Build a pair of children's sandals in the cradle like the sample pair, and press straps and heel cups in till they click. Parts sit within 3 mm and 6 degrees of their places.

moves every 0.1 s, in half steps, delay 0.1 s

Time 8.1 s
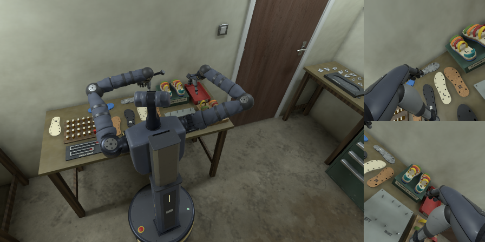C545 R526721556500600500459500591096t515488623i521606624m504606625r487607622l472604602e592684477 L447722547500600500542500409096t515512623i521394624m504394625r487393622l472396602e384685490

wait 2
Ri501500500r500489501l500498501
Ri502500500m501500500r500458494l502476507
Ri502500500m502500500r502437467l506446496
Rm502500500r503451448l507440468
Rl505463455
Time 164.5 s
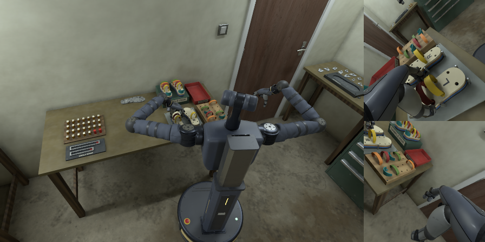C545 R648744552500600500438500578082t515498624i524595625m506595625r490541566l479539559e708721473 L499778543500600501405501467064t515493625i524414625m506414626r490459563l479460557e436728469

L500464500
L500444500l500500502
L501436499r500500501e501480507
L514442503e504482516
L537458508e510486532
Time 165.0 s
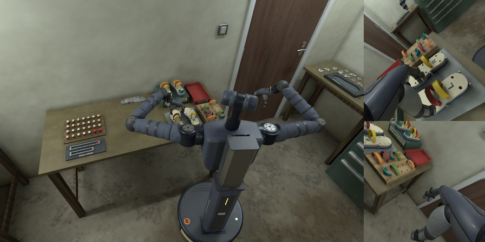C545 R648744552500600500438500578082t515498624i524595625m506595625r490541566l479539559e708721473 L500765543500600502405501467064t515493625i523414625m506414626r490460566l478461559e436724470

L562474514
L588482519
L603488524499500499500
L609494524
L606498524500498500500
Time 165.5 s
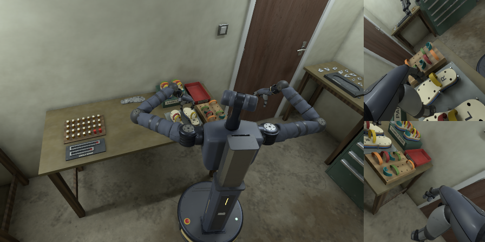C545 R648744552500600500438500578082t515498624i524595625m506595625r490541566l479539559e708721473 L523760548500600500405500468064t515493625i523414625m506414626r490460566l478460559e444724488

L606500524500498500500e553490580
Re499502501 L608502522e561492578
L608506522e565496573
L602514522500498500500
L593526519
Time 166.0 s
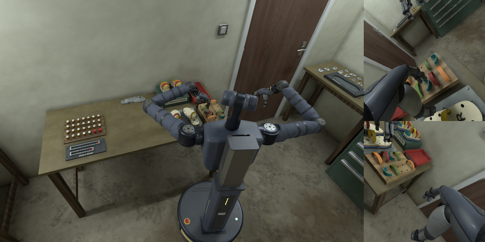C545 R648744552500600500438500578082t515498624i524595625m506595625r490541566l479539559e708721473 L551761554500600500406499466064t515493625i523414625m506414626r490460566l478460559e460722508

L572534515
L541540510
L516534504
hold
L499502499
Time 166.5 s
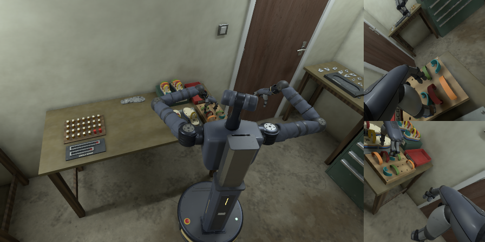C545 R648744552500600500438500578082t515498624i524595625m506595625r490541566l479539559e708721473 L562770556500600500406500466064t515492625i523414625m506414626r490460566l478460559e468726514

hold
hold
L506516497
L508532494
L506542494
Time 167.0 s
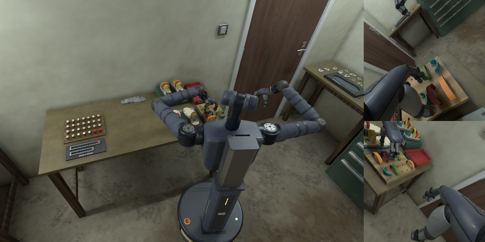C545 R648744552500600500438500578082t515498624i524595625m506595625r490541566l479539559e708721473 L563773556500600500406500466064t515492625i523414625m506414626r490460566l478460559e468728514

L501542499e501518499
L500536500501502499500e497510497
L500526500e497510497
L500512500500500500500
L500502500
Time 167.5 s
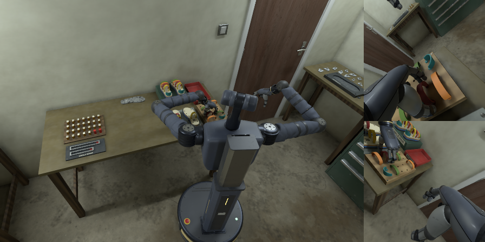C545 R648744552500600500438500578082t515498624i524595625m506595625r490541566l479539559e708721473 L563781556500600500406500467064t515492625i523414625m506414626r490460566l478460559e469731514

hold
hold
Lt500492500i500508500m500509500
L500500500t500489500i500512500m500512500
Lt500489500i500512500m500512500
Lt500499500i500499500m500500499
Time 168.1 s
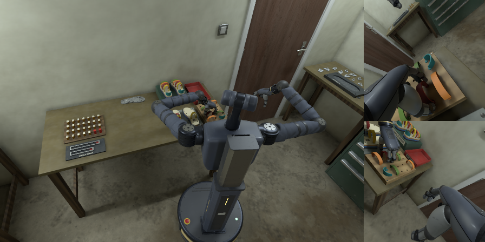C545 R648744552500600500438500578082t515498624i524595625m506595625r490541566l479539559e708721473 L563781556500600500406500466053t515489625i524422626m506422626r490460566l478460559e469731514

Lt500493499i500500499m500501498r500500499l501500499
Lt501488498i499502499m500503498r500500497l501500497
L500488500t501488499i499505500m500505499
L500464500t500488499i499507500m500507499r500500497l501500497
L499434499r500500497
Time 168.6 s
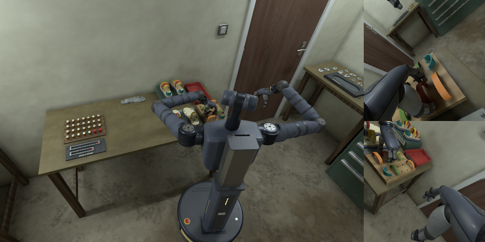C545 R648744552500600500438500578082t515498624i524595625m506595625r490541566l479539559e708721473 L563778556500600500406500466052t515487624i523420626m506420625r490460563l479460556e468730514

L497414500r500500497l500500498
L490410499r500500497l500500498
Re500500500 L477420497e486458492
L458438497r500499497l500499498e476466482
L439456496e460482469
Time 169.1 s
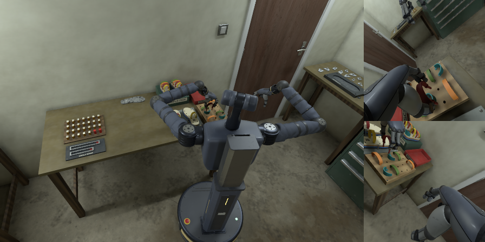C545 R648744552500600500438500578082t515498624i524595625m506595625r490541566l479539559e708721473 L558757555500600500406500466052t515487624i523421626m506421625r490460559l479460553e465720512

L421476495e447498456
L407490495500498500500r499499499l500499499e440506447
L404504495e443510444
L412516495e450512448
L431532496r500499499l500499499e464516456
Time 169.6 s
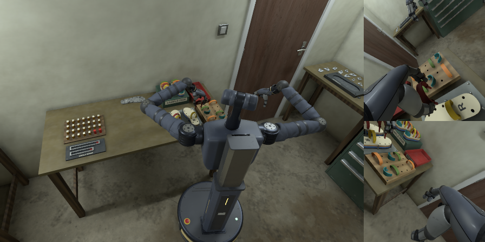C545 R648744552500600500438500578082t515498624i524595625m506595625r490541566l479539559e708720473 L535755554500600501406501465052t515487624i523421626m506421625r490458557l478459552e451721499

L453550499
L473558499
L487556499
L497540500
L500520500
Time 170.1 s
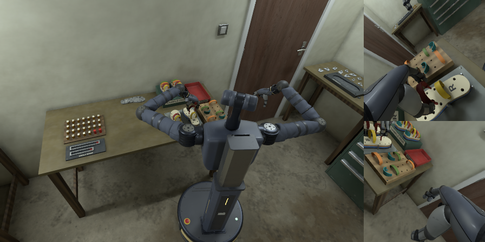C545 R648744552500600500438500578082t515498624i524595625m506595625r490541566l479539559e708721473 L528768554500600500406500466052t515487624i523421626m506421625r490458556l478458551e447727493

hold
hold
hold
L500502500499500499500
L501506499496502499500
L501510499496502499500
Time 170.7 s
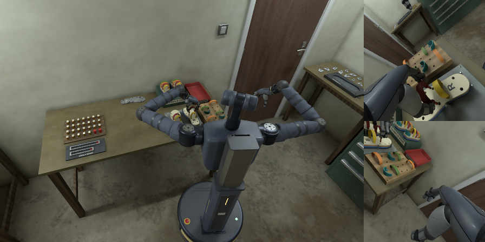C545 R648744552500600500438500578082t515498624i524595625m506595625r490541566l479539559e708721473 L528769553501600499406500466052t515487624i523421626m506421625r490458556l478458551e448727494

L500510500
L500510500
L501510499
L501512499
L500512500
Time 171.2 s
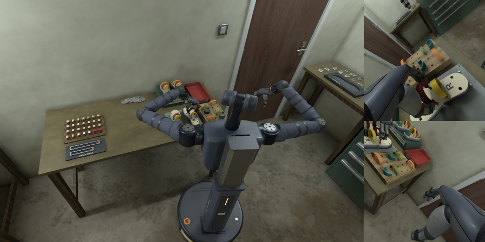C545 R648744552500600500438500578082t515498624i524595625m506595625r490541566l479539559e708721473 L529772553501600498406500466052t515487624i523421626m506421625r490458556l478458551e448729494

L500510500
L500510500
L500510500
L500510500
L500510500
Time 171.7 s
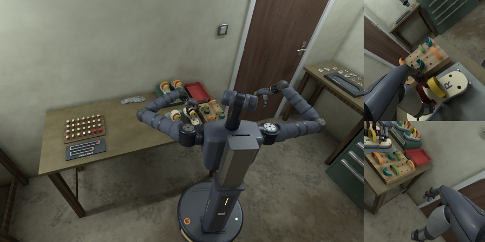C545 R648744552500600500438500578082t515498624i524595625m506595625r490541566l479539559e708721473 L529775553501600498406500466052t515487624i523421626m506421625r490458556l478458551e448730494

L500510500
L500510500
L500510500
L500508500
hold
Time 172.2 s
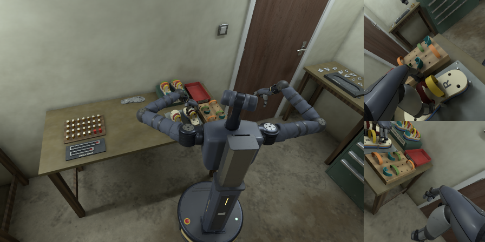C545 R648744552500600500438500578082t515498624i524595625m506595625r490541566l479539559e708721473 L529778553501600498406500466052t515487624i523421626m506421625r490458556l478458551e448731494

L500502500
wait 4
L501502499
hold
hold
Lt501490499i500505499m500505499r500499500
Lt500496500i500502500m500502500
Lt500501500i500499500m500499500r500501500
Lt500502500i500498500m500498500r500501500
Lt500503500i500496500m500497500
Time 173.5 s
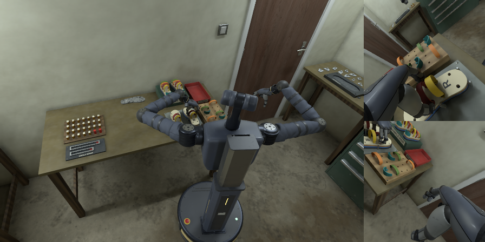C545 R648744552500600500438500578082t515498624i524595625m506595625r490541566l479539559e708721473 L529778553501600498406500466055t515489624i524420626m506420625r490458556l478458551e448731494

Lt500504500i500495500m500496500
Lt500509500i500489500m500490500r500501502l500501501
Lm500491500r500501506l501503503
Lr500501505l501502506
Ll500501504
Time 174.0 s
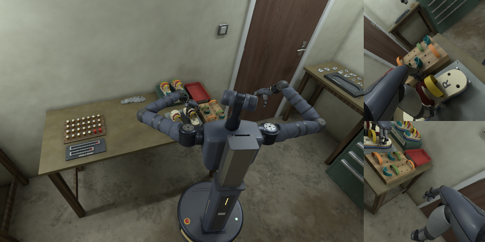C545 R648744552500600500438500578082t515498624i524595625m506595625r490541566l479539559e708721473 L529778553501600498406500466074t515498624i524409626m506409625r490459560l478460553e448731494

Lr500500502l500500502
Lr500500502l500500502
L499496499r500500502
L499478499r500500502
L500458500r500500502l500500502e499480501
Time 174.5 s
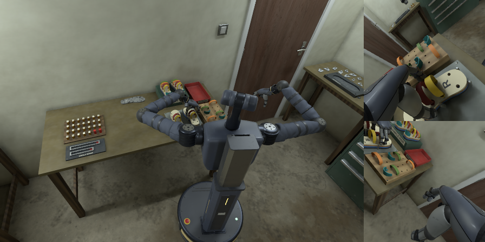C545 R648744552500600500438500578082t515498624i524595625m506595625r490541566l479539559e708721473 L529776553501600498406501466076t515499624i524408625m506408625r490459564l478460558e448731493

L501446501r500500502e503472508
Re500502500 L504446504
L520456517l501501501
L537466534
L555480552
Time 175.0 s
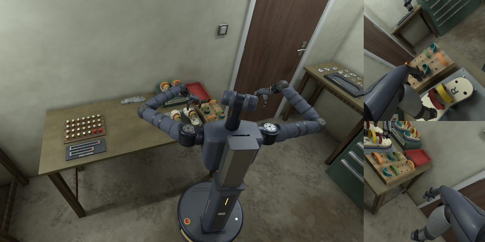C545 R648744552500600500438500578082t515498624i524595625m506595625r490541566l479539559e708721473 L533764557501600498406501467076t515499624i524408625m506408625r490459566l479461560e451725499

L568486565
L575492569501500501500
L575496569
L575498566
L574502568503500500500
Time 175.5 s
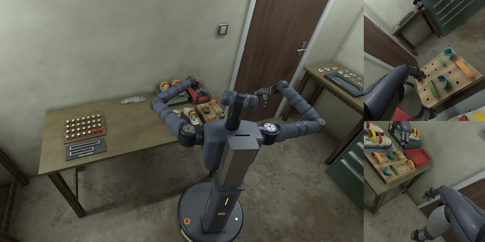C545 R648744552500600500438500578082t515498624i524595625m506595625r490541566l479539559e708721473 L552762575500600498406500467076t515499624i524408625m506408625r490459566l479461560e471724516

L575506569
L575510569503498500500e592494541
L568520562503498500500
L555528552
L536536535503500500500
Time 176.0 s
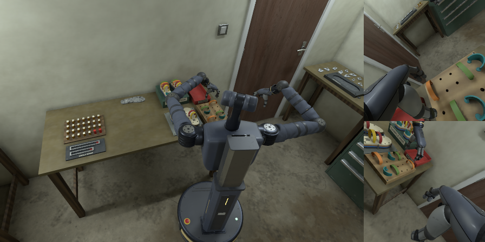C545 R648744552500600500438500578082t515498624i524595625m506595625r490541566l479539559e708722473 L570766591500600499406500466076t515499624i524408625m506408625r490459566l479461560e495724527

L514536517
L503524506
hold
hold
hold
hold
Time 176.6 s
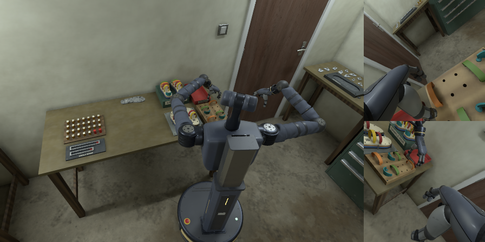C545 R648744552500600500438500578082t515498624i524595625m506595625r490541566l479539559e708722473 L572771594500600500406500466076t515499624i524408625m506408625r490459566l479461560e499727527

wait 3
L503512497
L507526496
L504536496
L503538497
L500532500
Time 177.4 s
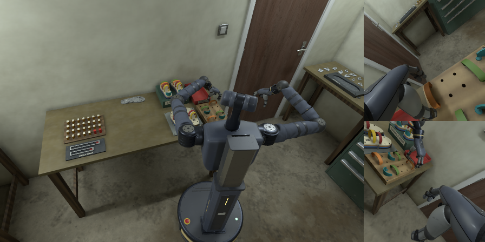C545 R648744552500600500438500578082t515498624i524595625m506595625r490541566l479539559e708722473 L573777593500600500406500466076t515499624i524408625m506408625r490459566l479461560e499731527

L500522500
L500512500
hold
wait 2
Lt500491500i500508500m500508500
Lt500488500i500512500m500512500
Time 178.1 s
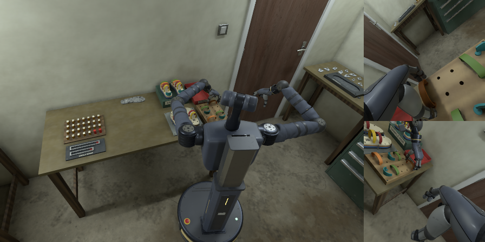C545 R648744552500600500438500578082t515498624i524595625m506595625r490541566l479539559e708722473 L573781593500600500406500466076t515499624i524408625m506409625r490459566l479461560e499733527

Lt500488500i500511500m500512500
Lt501497500i500499500m501500500l500500499
Lt501491500i499500500m500500499r500500498l500499498
Lt501486500i499502500m500503499r500500497l501500497
L499486499t500488500i499505500m500505499l501500497
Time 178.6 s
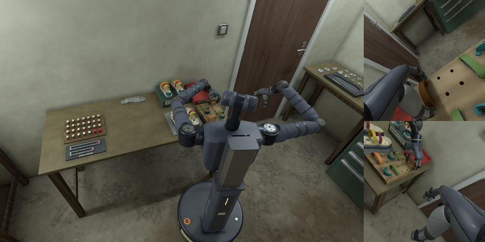C545 R648744552500600500438500578082t515498624i524595625m506595625r490541566l479539559e708722473 L573781593500600500406500466067t515494624i524412625m506413625r490459565l479461559e499733527

L499462499t500488500i500507500m500508499r500500497
L499440499r500500497l500500497e497466503
L497432497r500500497e497460503
L480436489r500500497l500500498e475460497
Re500504500 L455450475r500499497l500499498e445474488
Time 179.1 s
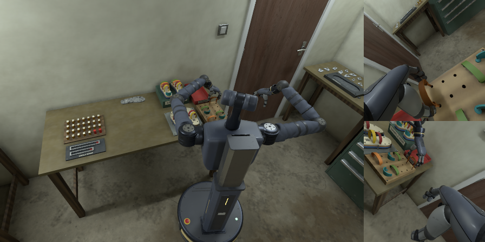C545 R648744552500600500438500578082t515498624i524595625m506595625r490541566l479539559e708721473 L573768592500600500406500466066t515494624i524413625m506413625r490460560l479461554e497724527

L428464462
L414474454
L405488448i499506500m500506500r499499498l500499499
L405492448
L405496448e411498445
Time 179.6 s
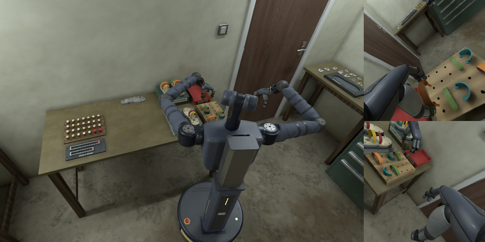C545 R648744552500600500438500578082t515498624i524595625m506595625r490541566l479539559e708721473 L552761581500600501406500466066t515494624i524413625m506413625r490458557l479459552e472724517

L405498448m500507499r500499499l500499499
L404498447
L404500447
L405502448
L406502450e437498424
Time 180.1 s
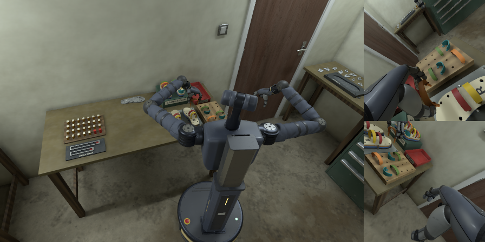C545 R648744552500600500438500578082t515498624i524595625m506595625r490541566l479539559e708721473 L527760567500600500406501466066t515494624i524413625m506413625r490457556l478458551e452725499

L406504450
L405508448
L412516449497498500500
L423520458
L446528472500500500500
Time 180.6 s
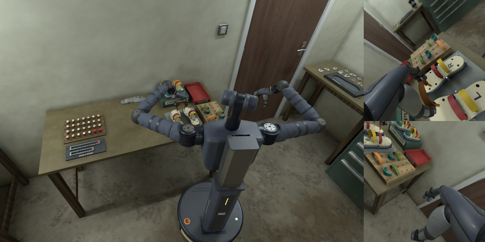C545 R648744552500600500438500578082t515498624i524595625m506595625r490541566l479539559e708721473 L502763554501600500406501465066t515494624i524413625m506413625r490457556l478458551e439725479

L473534485
L491528494
L499514499
hold
hold
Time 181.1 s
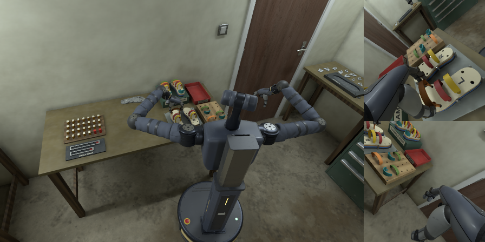C545 R648744552500600500438500578082t515498624i524595625m506595625r490541566l479539559e708721473 L497769551501600500406501465066t515494624i524413625m506413625r490457556l478458551e438727475

hold
L501502501
L501506501501500501500
L501510501
L500510500
L500510500
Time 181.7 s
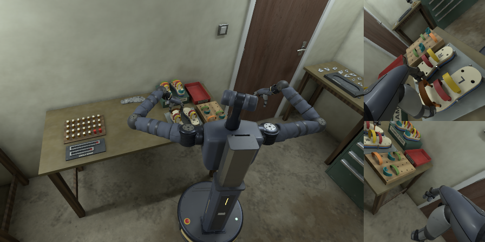C545 R648744552500600500438500578082t515498624i524595625m506595625r490541566l479539559e708721473 L497771551500600501406500465066t515494624i524413625m506413625r490457556l478458551e438727475

L500510500499498501500
L500512500
L501512499500500500500
L500510500
L500508500
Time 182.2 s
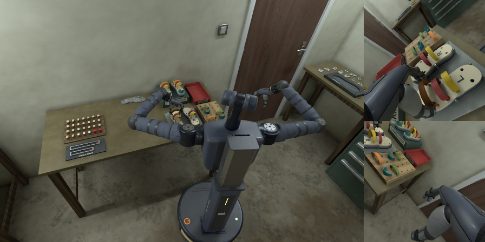C545 R648744552500600500438500578082t515498624i524595625m506595625r490541566l479539559e708721473 L497774551500600500406500465066t515494624i524413625m506413625r490457556l478458551e438728475

L500510500
L500512500
L500510500
L500510500
L500510500
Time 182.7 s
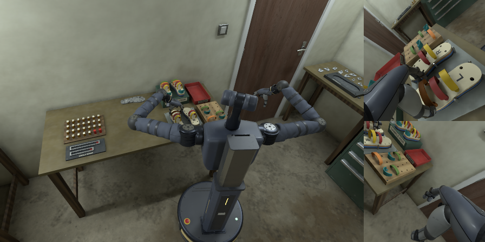C545 R648744552500600500438500578082t515498624i524595625m506595625r490541566l479539559e708721473 L497776551500600500406500465066t515494624i524413625m506413625r490457556l478458551e438729475

L500510500
L500508500
hold
hold
Lt500490500i499505500m500505499
Lt500497500i500502500m500502500
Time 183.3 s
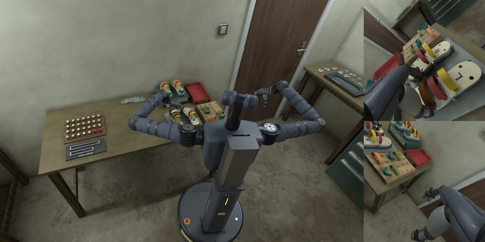C545 R648744552500600500438500578082t515498624i524595625m506595625r490541566l479539559e708721473 L497778551500600500406500465067t515495624i524413625m506413625r490457556l478458551e438729475

Lt500501500i500499500m500499500
Lt500502500i500498500m500498500
Lt500503500i500496500m500497500
Lt500504500i500496500m500496500
Lt500502500m500496500r500501502l500501501
Lr500501504l501502503
Ll501503504
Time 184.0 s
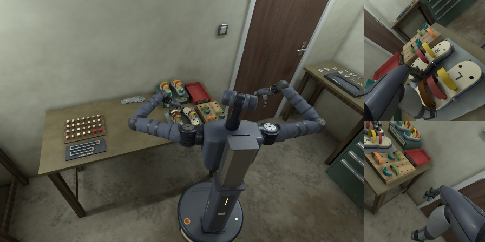C545 R648744552500600500438500578082t515498624i524595625m506595625r490541566l479539559e708721473 L497778551500600500406500465076t515499624i524408625m506408625r490458558l478459552e438729475

Lr500501506l501501505
L500494500
L500474500r500500503l500501503
L501454499r500500502l500500502e499480501
L510444499r500500502l500500502
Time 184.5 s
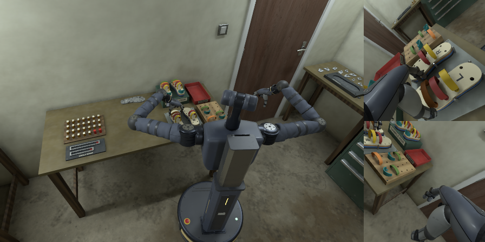C545 R648744552500600500438500578082t515498624i524595625m506595625r490541566l479539559e708721473 L497773551500600500406500465077t515499624i524408625m506407625r490459564l479461558e438727475

L524446498
L554458497
L581470495
L598478492
L606486492
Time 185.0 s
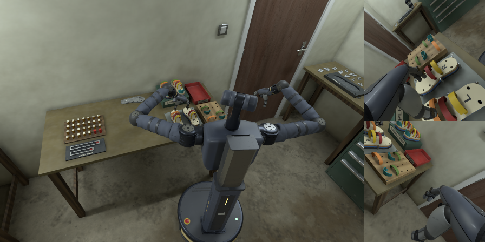C545 R648744552500600500438500578082t515498624i524595625m506595625r490541566l479539559e708721473 L513763550499600500406500465077t515499624i524408625m506407625r490459565l478461559e441725483

L607494494e533492561
Re500498500 L607498494
L606498492500502500500e544496563
L607500491e553504566
Re500500500 L607508491e557504565
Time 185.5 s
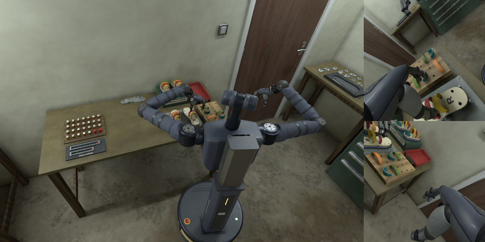C545 R648744552500600500438500578082t515498624i524595625m506595625r490541566l479539559e708720473 L542762548499600500406499466077t515499624i524408625m506407625r490459565l478461559e452724500

L605512494500500497500e558500561
L596520494e557504553
L582526494
L552534496
L523536497
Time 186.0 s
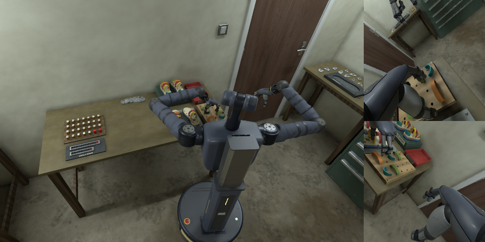C545 R648744552500600500438500578082t515498624i524595625m506595625r490541566l479539559e708721473 L565768547500600500406500466077t515499624i524408625m506407625r490459565l478461559e467725513

L506524500
L500510500
hold
hold
L504512496500502500500m500501500
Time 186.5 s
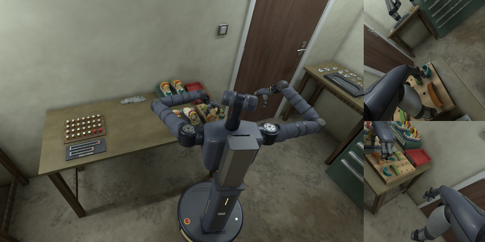C545 R648744552500600500438500578082t515498624i524595625m506595625r490541566l479539559e708721473 L566771547500600500406500466077t515499624i524408625m506407625r490459565l478461559e467727513

L507526493
L506536494
L501536499
L500532500
L500522500
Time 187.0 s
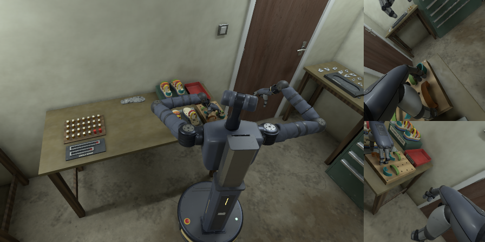C545 R648744552500600500438500578082t515498624i524595625m506595625r490541566l479539559e708721473 L567779546500600500406500466076t515499624i524408625m506408625r490459565l478461559e468732513

L500512500
hold
hold
hold
Lt500491500i500508500m500508500
Lt500488500i500512500m500512500
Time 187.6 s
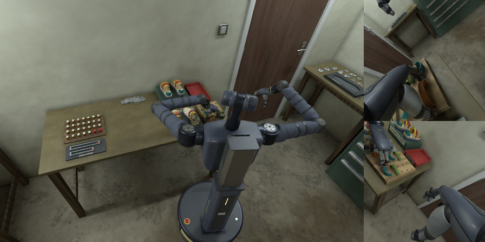C545 R648744552500600500438500578082t515498624i524595625m506595625r490541566l479539559e708721473 L567781546500600500406500466072t515497624i524410625m506410625r490459565l478461559e468732513

Lt500488500i500512500m500512500
Lt500497500i499499500m501500500
Lt501491500i499500500m500500499r500500499l501500499
Lt501486500i499502500m500503499r500500497l501500497
L499486499i499505500m500506499
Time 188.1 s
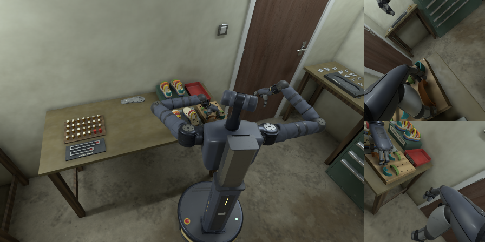C545 R648744552500600500438500578082t515498624i524595625m506595625r490541566l479539559e708721473 L567781546500600500406500466067t515494624i524412625m506412625r490459564l479461558e468732513

L499464499t500488500i499507500m500508499r500500497l501500497
L500440500r500500497
L500418500l500500498e503452506
L492410503i500506500r500500497l500500498
L479414507
